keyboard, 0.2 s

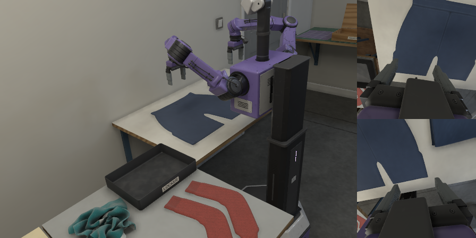R 300 607 1894, 0 100 0, 73 0 68, 94. L -72 630 1696, 0 100 0, 73 0 68, 94. Base. Camera 900, -5 46 89, 100 10 0

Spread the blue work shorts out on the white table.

L> s1 B 0 0 6.7
